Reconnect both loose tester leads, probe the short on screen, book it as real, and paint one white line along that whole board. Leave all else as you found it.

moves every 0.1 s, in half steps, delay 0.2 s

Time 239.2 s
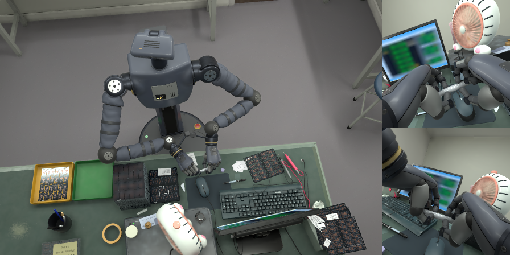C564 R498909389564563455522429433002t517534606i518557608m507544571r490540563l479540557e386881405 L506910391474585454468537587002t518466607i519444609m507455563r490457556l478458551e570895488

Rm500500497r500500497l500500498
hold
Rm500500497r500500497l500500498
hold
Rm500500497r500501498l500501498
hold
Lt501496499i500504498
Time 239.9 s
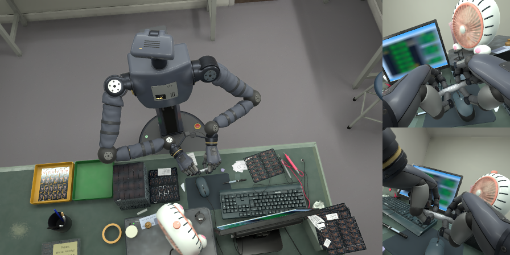C564 R498909389564563455522429433002t517533607i518557609m507544565r490540558l479540553e386881405 L506910391474585454468537587002t518466607i519444609m507455563r490457556l478458551e570895488

Rm500501499r499501499l500501499 Lt499500500i500501500
Lt500502500i500498500
Lt500503500i500497500
Rr500501499 Lt501504499i500496499
Lt500504500i499493499m500501503r500501502l500501501
Lt500501499i499495499m500501506r500503503l501503503
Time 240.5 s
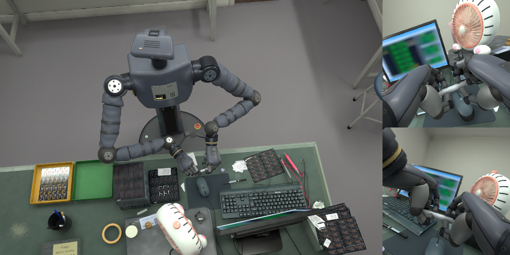C564 R498909389564563455522429433002t517533607i518557609m507545563r490541557l478542552e386881405 L505910392474585454468537587005t518468607i519442609m507455563r490457556l478458551e570895488

Lt499499500m500502507r500502506l501502505
Lm500501507r500501504l501501503
Lm500500505r500500503l500500502
Rt500505497i501494496r500501499l500500499 L500498503r500500502l500500502
Rt500503498i501496497r500501500l501500500 L502494504m500499502r500500502
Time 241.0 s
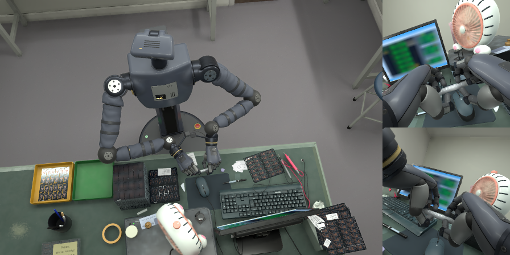C564 R498909389564562455522429433002t518533607i518556609m507545563r490542556l478542551e386881405 L506910392474585454468537587009t518470607i518436608m507457570r490460561l479461555e570895488

Rm500500501r500500501l501500501 L507486508r500500502
Rm500500502r500500502l501499502 L511480512r500500502l501500502
L517476517r500500502
L525474520r500500502
L526476519l500500501
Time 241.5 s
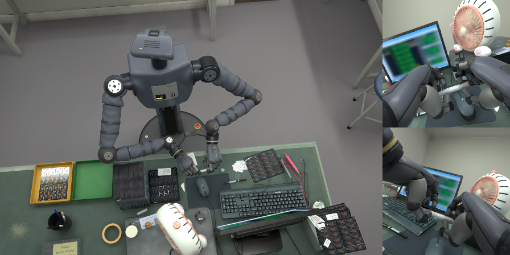C564 R498909389564562455522429433002t518533607i519557608m507545564r490542557l479541552e386881405 L507908393474585454468537587009t518470607i518436608m507456574r490460564l478461557e572893489

L523480516l500500501
L516488513
Rt500504498
Ri501495498 L502500501
hold
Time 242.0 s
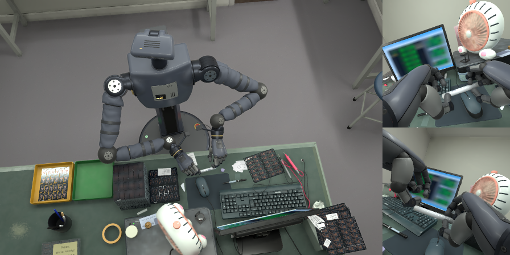C564 R498909389564562455522429433002t518533607i519557608m507545565r490543558l479541553e386881405 L513902398474585454468537587009t518470607i518436608m507456574r490460566l479461559e578885494

Rm500500499l500501499
R491494498t500505497i501495497r500500499
R475486496
R455474492503500500500m500500499l500500499e453472495
R432460486504500501500r500501499e431456496
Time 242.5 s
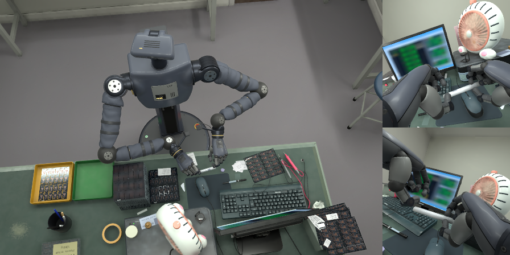C564 R498909389564563455522429433002t518533607i519556609m507545564r490543558l478541552e385881405 L513902398474585454468537587009t518470607i518436608m507456574r490460566l479461559e578885494

R416452484504500501500i501494497e411446503 Le505494497
R408446480504500501500m500500499e401442515
R405448480507500501500e397436525 L500498500
R405450480507500501500e396434537
R404456479509500502500t500506497e395436551
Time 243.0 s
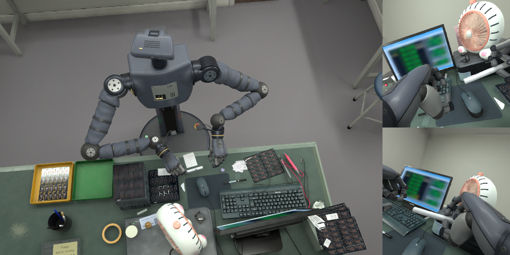C564 R479898385563564457522432430002t518533607i519556608m507545563r490543556l478541551e365869406 L513902398474585454468537587009t518470607i518436608m507456574r490460566l479461559e579884494

R399462475509500502500e396434565
R398472474510500503500
R396480473513500503500
R395486472513498503500t501506496i501493496
R393488470513498503500
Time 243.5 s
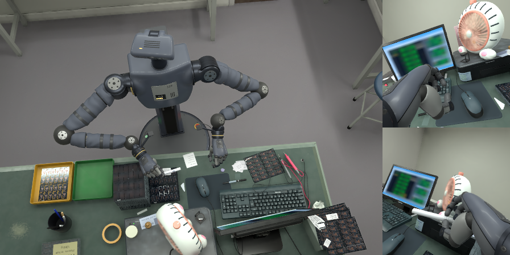C564 R452888379562569463523438425002t517533607i519556609m507545563r490543556l478541551e338852421 L513902398474585454468537587009t518470607i518436608m507456574r490460566l479461559e579884494

R395490472515500504500t501507496
R395492472515500504500
R411494477513500503500
R439496487509500502500
R462500493506500502500
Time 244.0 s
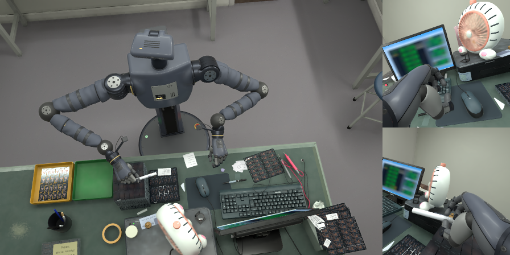C564 R423885372560575473526449418002t518533607i519556609m507545563r490543556l478541551e322842446 L513902398474585454468537587009t518470607i518436608m507456574r490460566l479461559e579884494

R468502492506500502500
R468500492507500501500
R466498491506500502500
R465500492506500502500
R462500493506500502500
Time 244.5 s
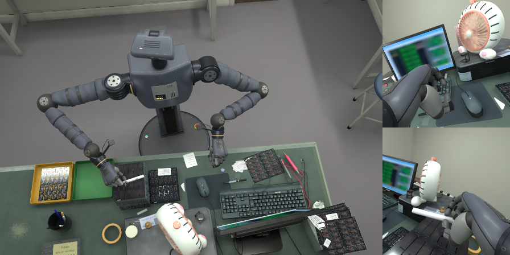C564 R411884369559577478526455414002t518533607i519556609m507545563r490543556l478541551e319841454 L513902398474585454468537587009t518470607i518436608m507456574r490460566l479461559e579884494

R462500493509500502500
R461500491509498502500
R459500493507498501500
R458500492507500501500
R435502489512500504500e497508516 Le498500499
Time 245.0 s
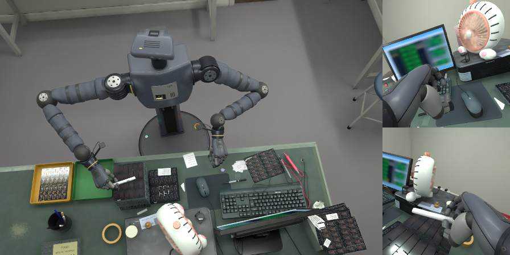C564 R400884367558580483527462412002t518533607i519556609m507545563r490543556l478541551e318840459 L513902398474585454468537587009t518470607i518436608m507456574r490460566l479461559e579884494

R407502482519500505500e497508513
R395502477520498503500e501504506
R394510479522498505500e502500491
R404526476522500505500
R418548475521500506500
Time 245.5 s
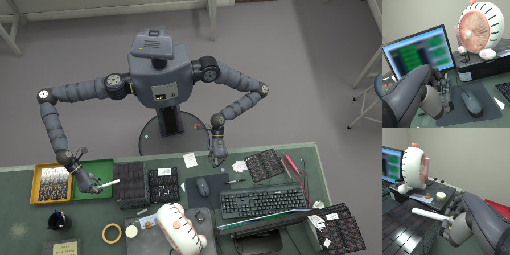C564 R380885364556583494528474408002t518533607i519556609m507545563r490543556l478541551e318841462 L513902398474585454468537587009t518470607i518436608m507456574r490460566l479461559e579884494

R446572477516500505500
R474590479515500504500
R494598482510500503500
R507598485507500503500
R510596488507500503500
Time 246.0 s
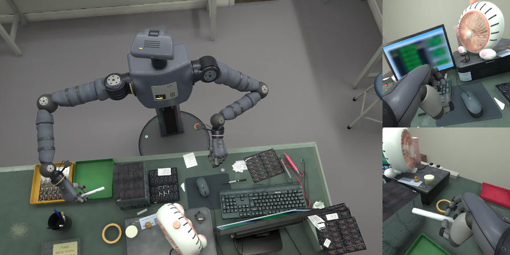C564 R362900358553584509529492405002t518533607i519556609m507545563r490543556l478541551e320841452 L513902398474585454468537587009t518470607i518436608m507456574r490460566l479461559e579884494

R510592488507500503500
R509576489506500502500
R506552492e514526476
R503526497e506518492
R500508500
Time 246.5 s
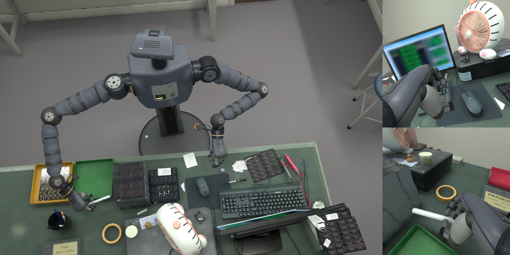C564 R364925355551585515530499405002t518533607i519556609m507545563r490543556l478541551e326845438 L513902398474585454468537587009t518470607i518436608m507456574r490460566l479461559e579884494

hold
hold
hold
hold
R500510497
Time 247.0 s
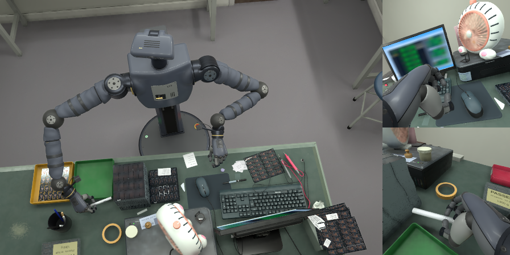C564 R364928354551585515530499405002t518533607i519556609m507545563r490543556l478541551e327848437 L513902398474585454468537587009t518470607i518436608m507456574r490460566l479461559e579884494

R499522494
R502536491e513524484
R503544487e517534483
R502544488e517538483
R500540490e516538487
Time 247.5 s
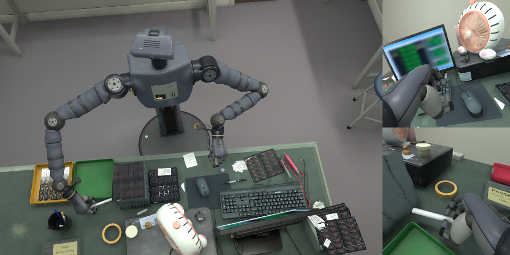C564 R364932353551585515530499405002t518533607i519556609m507545563r490543556l478541551e328851434 L513902398474585454468537587009t518470607i518436608m507456574r490460566l479461559e579884494

R501532496e512530492
R501524498e509522495
R500516497e507516498
R500512500e504512498
R500506500e502508501
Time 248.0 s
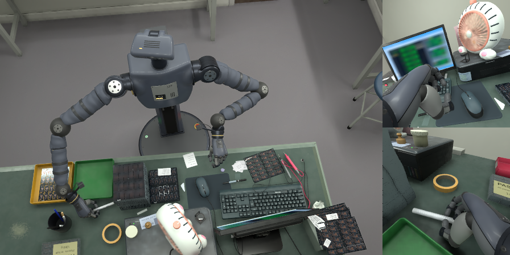C564 R364942351551585515530499405002t518533607i519556609m507545563r490543556l478541551e332859431 L513902398474585454468537587009t518470607i518436608m507456574r490460566l479461559e579884494

Re500506503
hold
hold
Rt501505497i501494497
Rt500502499i500498499
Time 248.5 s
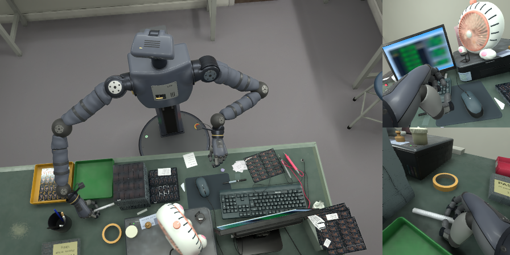C564 R364943351551585515530499405002t518533607i519556609m507545563r490543556l478541551e333861431 L513902398474585454468537587009t518470607i518436608m507456574r490460566l479461559e579884494

Rt500499500i500501500
Rt500497500i500502500
R499504502t500496500i500504500
Rt500496501i500504500
R500500500t500498500i499505500m500500501r500499501l500500501
Rt500501500m500499505r500498503l500500503
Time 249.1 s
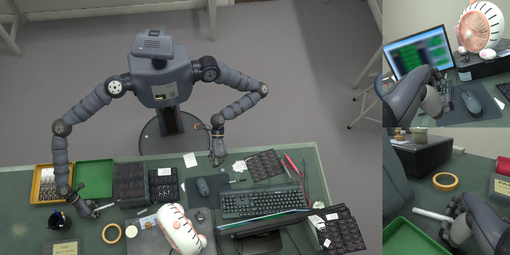C564 R364944351551585515530499405005t518531607i520558608m507545563r490543556l478541551e333861432 L513902398474585454468537587009t518470607i518436608m507456574r490460566l479461559e579884494

Rm500498507r500496505l500499503
Ri499500499m500498508r500498506l501498506
Rm499500506r500499506
R502498501r499501505l501499503
R502494501i500501500r499501506l500500501
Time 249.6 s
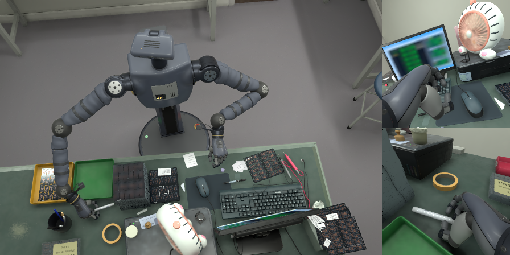C564 R364944351551585515530499405007t518530607i518563608m507543569r490540560l478540555e333861431 L513902398474585454468537587009t518470607i518436608m507456574r490460566l479461559e579884494

R500484503e491498511
R499472504t500499499i500502500r500500504l500500501e486494517
R498458509m500500501r500500501e481486523
R499446514t499497500i499503500r500500499e477474528
R498432519m500500501l501500501
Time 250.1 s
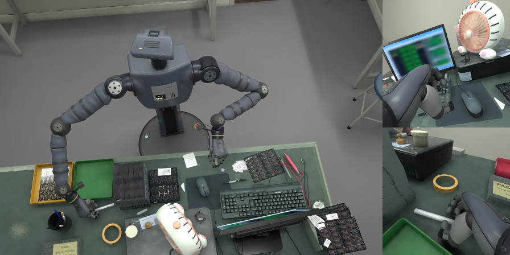C564 R364940351551585515530500405008t518531607i518564608m506543573r490541567l478539558e331860434 L513902398474585454468537587009t518470607i518436608m507456574r490460566l479461559e579884494

R497422520t499496500i499503500
R497416523
R498416524t500497500i500503500
R497424520i500502500
R496440517
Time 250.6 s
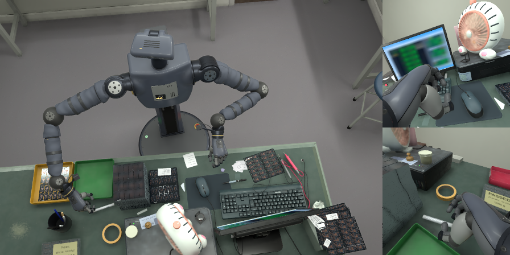C564 R363922356551585515529499404014t517526606i517568608m506543574r490541566l479539559e324850443 L513902398474585454468537587009t518470607i518436608m507456574r490460566l479461559e579884494

R498460512
R499476507
R500488503
hold
hold
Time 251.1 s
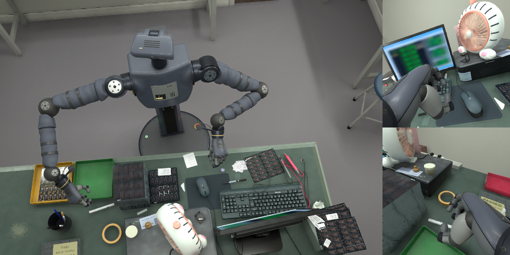C564 R363907360551585515530499404017t517525606i517570608m506543574r490541566l479539559e321843450 L513902398474585454468537587009t518470607i518436608m507456574r490460566l479461559e579884494

hold
hold
hold
hold
hold
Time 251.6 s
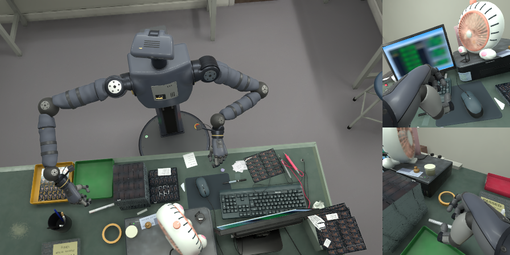C564 R363907360551585515530499405017t517525607i517570608m506543574r490541566l479539559e321843450 L513902398474585454468537587009t518470607i518436608m507456574r490460566l479461559e579884494

hold
hold
hold
hold
hold
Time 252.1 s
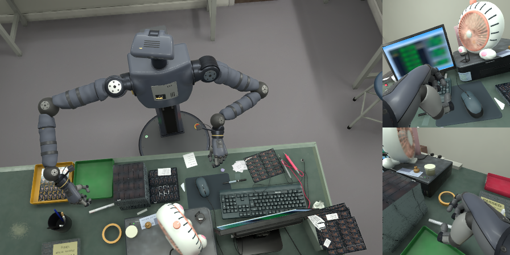C564 R363907360551585515530499405017t517525607i517570608m506543574r490541566l479539559e321843450 L513902398474585454468537587009t518470607i518436608m507456574r490460566l479461559e579884494

done
